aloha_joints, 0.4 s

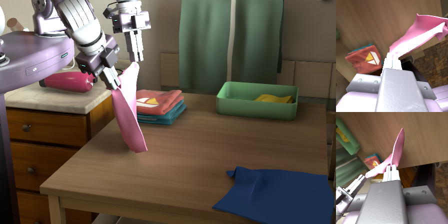R joints 12 -8 57 95 47 47 -26, 389 -137 1035, 12 52 -85, -34 -78 -53, 3. L joints -21 -11 49 98 6 32 -20, 385 51 1054, 17 -13 -98, -59 -81 0, 5. Torso joints 762. Base. Camera 850 -1221 1383, -26 90 -34, 96 28 -1
[-0.363, -0.194, 0.859, 1.714, 0.110, 0.562, -0.353, 0.06, 0.210, -0.146, 0.994, 1.659, 0.825, 0.813, -0.462, 0.03, 0.762, 0.000, 0.000, 0.000]

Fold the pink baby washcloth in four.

[-0.335, -0.116, 0.831, 1.712, 0.128, 0.518, -0.400, 0.04, 0.187, -0.122, 1.050, 1.592, 0.858, 0.781, -0.470, 0.00, 0.765, 0.000, 0.000, 0.000]
